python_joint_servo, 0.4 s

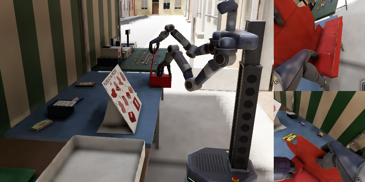R joints 52 79 -47 87 77 -86 15, 559 -246 1056, 4 26 -96, 96 24 11, 0, tips 15 41 124, 23 54 125, 4 52 125, -13 49 122, -28 50 109. L joints -40 49 -4 82 3 -100 1, 453 -152 894, -7 8 -99, -72 69 11, 96, tips 16 12 123, 21 -106 124, 4 -105 125, -13 -107 122, -28 -103 103. Torso joints 491. Base. Camera 318 1761 1398, 18 -93 -31, -98 -18 -1
right.servo_j([0.908, 1.375, -0.822, 1.523, 1.336, -1.501, 0.270])
right.gripper.move(0.000)
right.move_thumb(0.015, 0.041, 0.124)
right.move_index(0.023, 0.054, 0.125)
right.move_middle(0.004, 0.052, 0.125)
right.move_ring(-0.013, 0.049, 0.122)
right.move_little(-0.028, 0.050, 0.109)
left.servo_j([-0.696, 0.863, -0.068, 1.426, 0.050, -1.747, 0.010])
left.gripper.move(0.096)
left.move_thumb(0.016, 0.012, 0.123)
left.move_index(0.021, -0.106, 0.124)
left.move_middle(0.004, -0.105, 0.125)
left.move_ring(-0.013, -0.107, 0.122)
left.move_little(-0.028, -0.103, 0.103)
torso.move(0.491)
base.move(0.000, 0.000, 0.000)

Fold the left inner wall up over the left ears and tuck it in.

right.servo_j([0.908, 1.365, -0.830, 1.523, 1.334, -1.501, 0.265])
right.move_thumb(0.010, 0.069, 0.110)
right.move_index(0.020, 0.037, 0.117)
right.move_middle(0.005, 0.046, 0.121)
right.move_ring(-0.012, 0.045, 0.120)
right.move_little(-0.028, 0.051, 0.109)
left.servo_j([-0.654, 0.884, -0.057, 1.390, 0.145, -1.768, -0.141])
left.move_thumb(0.015, 0.012, 0.123)
left.move_middle(0.004, -0.103, 0.125)
left.move_ring(-0.012, -0.106, 0.121)
left.move_little(-0.028, -0.105, 0.102)
